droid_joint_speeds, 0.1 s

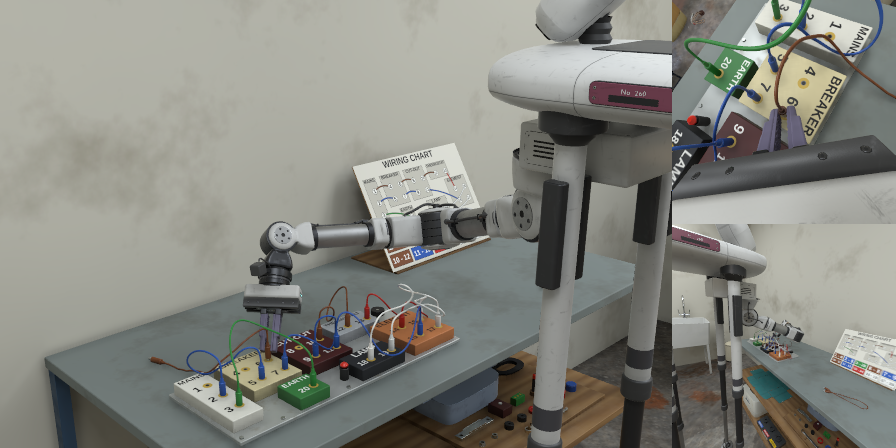R joints 21 69 -86 92 103 -76 -64, 631 347 62, -41 48 -78, 76 65 1, 10. Torso joints 666. Base. Camera -550 1242 772, 70 -64 -30, -68 -73 -2

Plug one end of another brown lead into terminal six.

[-0.03, -0.03, -0.04, -0.04, -0.06, 0.02, -0.01, 1.00, 0.000, 0.000, 0.000, 0.00]
